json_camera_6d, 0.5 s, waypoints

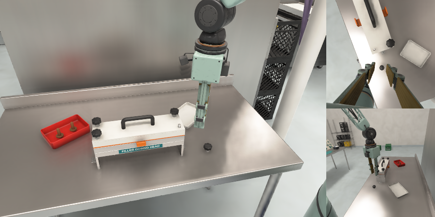R 128 28 827, -3 82 57, 26 -54 80, 45. Base. Camera 1505, 1 -82 -57
{"arm": {"position": [0.128, 0.028, 0.827], "rotation": [-0.966, -0.166, 0.198, 0.257, -0.544, 0.799], "gripper": 0.045}, "base": [0.000, 0.000, 0.000]}

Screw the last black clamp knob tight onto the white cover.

{"arm": {"position": [0.167, 0.095, 0.875], "rotation": [-0.958, 0.155, -0.243, -0.287, -0.548, 0.786], "gripper": 0.045}, "base": [0.000, 0.000, 0.000]}
